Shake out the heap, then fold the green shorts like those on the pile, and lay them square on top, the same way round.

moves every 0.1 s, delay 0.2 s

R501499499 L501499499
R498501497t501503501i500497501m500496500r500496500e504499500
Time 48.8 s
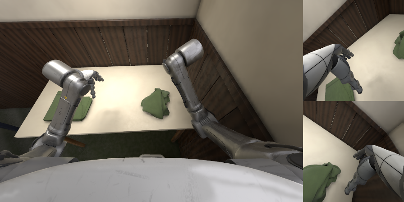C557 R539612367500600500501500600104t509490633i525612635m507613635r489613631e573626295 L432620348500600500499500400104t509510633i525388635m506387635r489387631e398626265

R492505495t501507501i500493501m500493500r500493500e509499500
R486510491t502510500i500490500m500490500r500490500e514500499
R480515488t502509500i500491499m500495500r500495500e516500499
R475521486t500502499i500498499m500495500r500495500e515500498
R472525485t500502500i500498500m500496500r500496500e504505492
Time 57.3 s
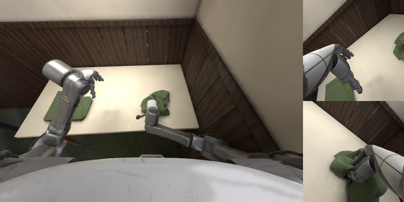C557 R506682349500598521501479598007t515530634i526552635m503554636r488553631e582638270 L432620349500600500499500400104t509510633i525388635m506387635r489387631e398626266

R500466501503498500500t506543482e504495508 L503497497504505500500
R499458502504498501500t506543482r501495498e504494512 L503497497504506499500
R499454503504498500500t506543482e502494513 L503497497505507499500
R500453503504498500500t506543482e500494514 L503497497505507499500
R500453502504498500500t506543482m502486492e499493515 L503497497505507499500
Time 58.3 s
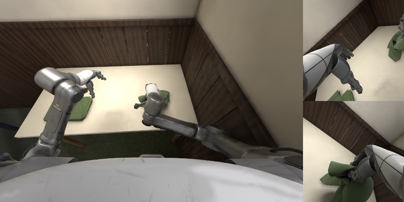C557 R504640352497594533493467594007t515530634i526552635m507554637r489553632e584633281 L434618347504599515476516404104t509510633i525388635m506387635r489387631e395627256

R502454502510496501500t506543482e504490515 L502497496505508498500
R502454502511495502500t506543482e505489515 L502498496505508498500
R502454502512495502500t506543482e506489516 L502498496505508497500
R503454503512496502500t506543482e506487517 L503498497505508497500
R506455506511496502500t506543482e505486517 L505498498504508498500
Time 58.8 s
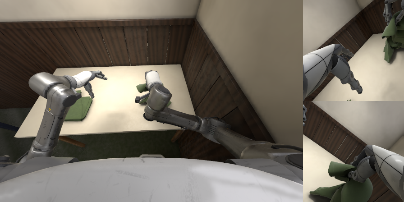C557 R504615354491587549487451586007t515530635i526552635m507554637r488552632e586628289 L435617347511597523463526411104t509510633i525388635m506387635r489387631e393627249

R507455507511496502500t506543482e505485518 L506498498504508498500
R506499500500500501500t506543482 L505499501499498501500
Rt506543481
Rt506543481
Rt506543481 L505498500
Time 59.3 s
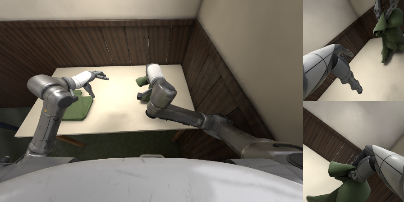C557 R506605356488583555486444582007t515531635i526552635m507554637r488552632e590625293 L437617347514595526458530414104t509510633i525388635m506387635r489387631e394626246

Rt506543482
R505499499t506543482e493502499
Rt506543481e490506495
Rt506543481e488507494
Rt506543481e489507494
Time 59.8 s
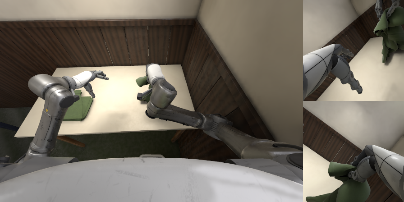C557 R505606355488583555486444582007t515531635i526552635m507554637r488552632e589626292 L437617346514596526458529414104t509510633i525388635m506387635r489387631e393627247

Rt506543481
Rt506543481
Rt506543481
Rt506543481
Rt506543481
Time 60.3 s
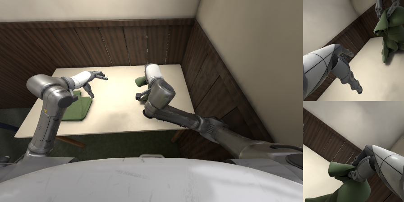C557 R504605355488583555486444582007t515531635i526552635m507554637r488552632e583628290 L435617346514596526458529414104t509510633i525388635m506387635r489387631e391626246

Rt506543481
Rt506543481
Rt506543482
Rt506543482
Rt506543481
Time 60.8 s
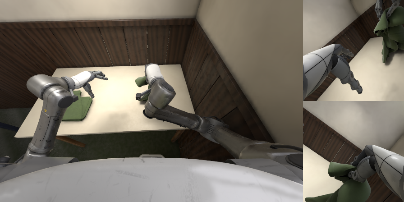C557 R504605355488583555486444582007t515531635i526552635m507554637r488552632e583628289 L435617346514596526458529414104t509510633i525388635m506387635r489387631e391626246

Rt506543481
Rt506543481
Rt506543482
Rt506543482
Rt506543481
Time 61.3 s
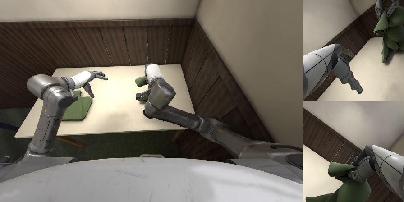C557 R504605355488583555486444582007t515531635i526553635m507554637r488552632e583628289 L435617346514596526458529414104t509510633i525388635m506387635r489387631e391626246

Rt506543481
Rt506543481
Rt506543482
Rt506543482
Rt506543481
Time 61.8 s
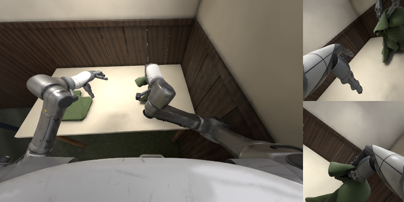C557 R504605355488583555486444582007t515531635i526553635m507554637r488552632e583628289 L435617346514596526458529414104t509510633i525388635m506387635r489387631e391626246

Rt506543481
Rt506543481
Rt506543481
Rt506543482
Rt506543482
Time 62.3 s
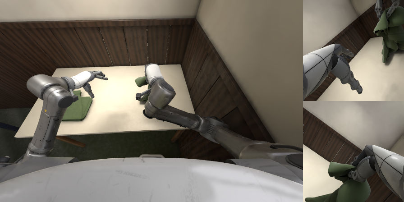C557 R504606355488583555486444582007t515531635i526553635m507554637r488552632e583628289 L435617346514596526458529414104t509510633i525388635m506387635r489387631e391626246

Rt506543481
Rt506543481
Rt506543481 B500505500
Rt506543481 B500516500
Rt506543481 B500529499
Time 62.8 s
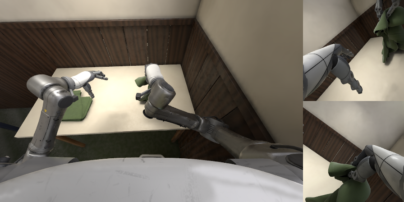C557 R504606355488583555486444582007t515531635i526553635m507554637r488552632e583628289 L435617346514596526458529414104t509510633i525388635m506387635r489387631e391626246

Rt506543481 B500540499
Rt506543481 B500549500
Rt506543481 B500555500
Rt506543481 B500557499
Rt506543481 B500555499
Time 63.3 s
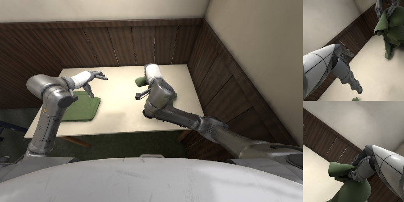C557 R503605355488583555486444582007t515531635i526553635m507554637r488552632e585628289 L435617346514596526458529414104t509510633i525388635m506387635r489387631e394626245

Rt506543482 B500550500
Rt506543482 B500541500
Rt506543481 B500530500
Rt506543481 B500517500
Rt506543481
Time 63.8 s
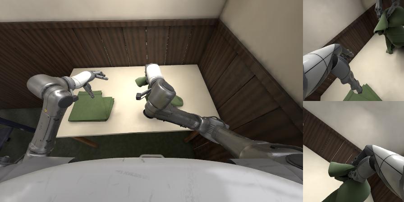C557 R504605355488583555486444582007t515531635i526553635m507554637r488552632e585628289 L436617346514596526458529414104t509510633i525388635m506387635r489387631e393626246

Rt506543481
Rt506543481
Rt506543481
Rt506543481
Rt506543481
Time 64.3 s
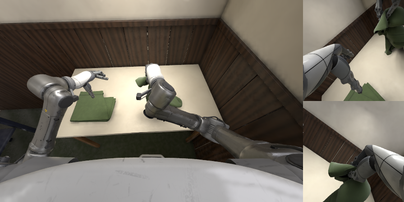C557 R504606355488583555487444582007t515531635i526553635m507554637r488552632e582629289 L435617346514596526458529414104t509510633i525388635m506387635r489387631e390626246

Rt506543481
Rt506543481
Rt506543481
Rt506543481
Rt506543481
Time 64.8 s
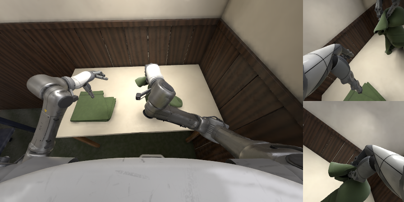C557 R504605355488583555486444582007t515531635i526553635m507554637r488552632e583628289 L435617346514596526458529414104t509510633i525388635m506387635r489387631e391626246

Rt506543481
Rt506543481
Rt506543481
Rt506543481
Rt506543481
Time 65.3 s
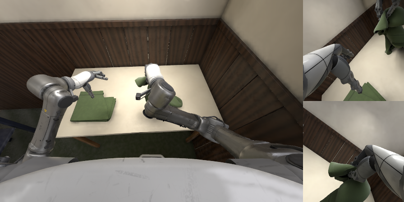C557 R504605355488583555486444582007t515531635i526553635m507554637r488552632e583628289 L435617346514596526458529414104t509510633i525388635m506387635r489387631e391626246

Rt506543481
Rt506543481
Rt506543481
Rt506543481
Rt506543481
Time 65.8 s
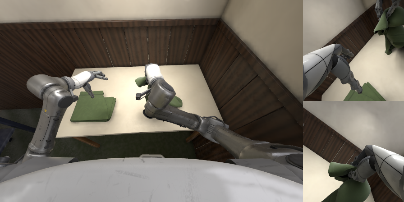C557 R504606355488583555486444582007t515531635i526553635m507554637r488552632e583628289 L435617346514596526458529414104t509510633i525388635m506387635r489387631e391626246

R501498499t506543481
R503493499502499500500t506543481 L502499499501501500500
R505486500504499501500t506543481 L503500500502503499500
R507478500506498501500t506543481 L504500501502504498500
R509471501508497501500t506543481 L504500502503505498500
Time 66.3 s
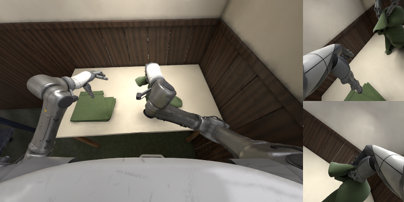C557 R504604355487582556486442580007t515531635i526553635m507554637r488552632e583628290 L436617346514595526457530415104t509510633i525388635m506387635r489387631e391626245

R511464502509497502500t506543481e513488512 L505500502504507498500
R512460502510497502500t506543482e515486514 L505501502505508498500
R512459502511496502500t506543482e515486513 L505501503505509497500
R511458503512496502500t506543481e515486512 L505501503505509497500
R511458503512496502500t506543481e514485512 L505500503504508497500
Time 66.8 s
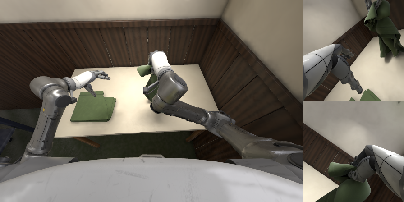C557 R509586357482572567484430570007t515531635i526553635m507554637r488552631e589624294 L438618348522593530448537423104t509510633i525388635m506387635r489387631e390626244

R511458503511496502500t506543482e514485512 L506500503504508497500
R511459502511497502500t506543482e513485512 L505500503505508497500
R511459502511497503500t506543481e512486510 L505499503505508496500
R510458502511497504500t506543481e512486509 L505499503504507495500
R510458502511497504500t506543481e511486509 L505499503504507495500
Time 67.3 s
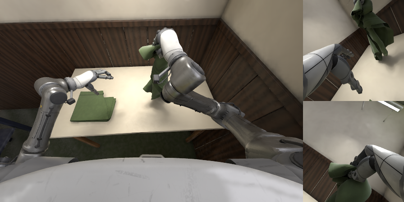C557 R514563360474556579483417553006t515531635i526553635m507554637r488552631e595615301 L441618351532588534439547436104t509510633i525388635m506387635r489387631e388624243

R510459503511497504500t506543481e510487508 L504500504504508495500
R509458503511496504500t506543482e509487508 L504499504504508495500
R509459503511496504500t506543482e508486508 L504499503504507496500
R509459502511497504500t506543481e507487508 L504500503504507496500
R508463501511498504500t506543481e505489507 L504500503503507496500
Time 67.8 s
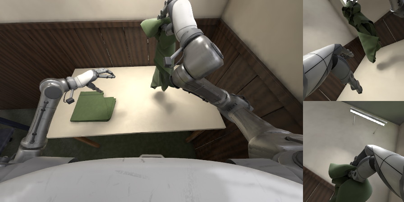C557 R518542362466540585486408537006t515531635i526553635m507554637r488552631e601607307 L443618353544583535436556448104t509510633i525388635m506387635r489387631e387623245

R506467501509498504500t506543481 L504499502503506496500
R505475501507498503500t506543481 L503499501502504497500
R504482500505498502500t506543481 L502499501501503498500
R503491499503499501500t506543481
Rt506543481
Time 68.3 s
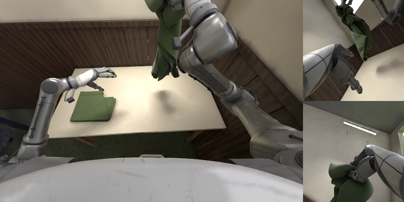C557 R521522364459523589491403521006t515531635i526553635m507555637r488552631e603600311 L445618355554577534435564459104t509510633i525388635m506387635r489387631e387623248

Rt506543481
R501498498501500500500t506543482
R501498498t506543482
Rt506543481
Rt506543481
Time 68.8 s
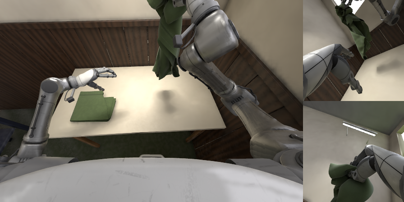C557 R521521365459521589491402519006t515531635i526553635m507555637r488552631e603600311 L445618355555577534435564460104t509510633i525388635m506387635r489387631e387623249

R501499497t506543481 L501498498
Rt506543481
Rt506543481
Rt506543481
Rt506543481
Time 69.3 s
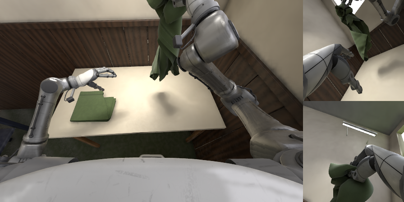C557 R521521364459521589491402519006t515531635i526553635m507555637r488552631e603600311 L445618355555577534435564459104t509510633i525388635m506387635r489387631e387623249

R501512499t506543481
R501551499t506543481e500546461
R501577499t506543481e497566436
R502566498t506543481e494554441
R501524497t506543481e493523475
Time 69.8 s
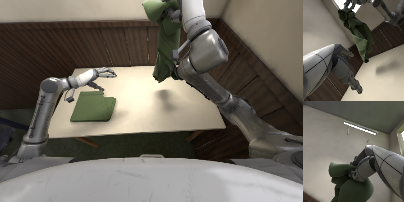C557 R521536364459521589491402519006t515531635i526553635m507555637r488552631e603608304 L445618355555577533435564459104t509510633i525388635m506387635r489387631e388623248

R501452499t506543481e499468539
R500400500t506543481e503419582
R500417498t506543481e503427564 L500500500
Rt506543481e500469524
R503535496t506543481
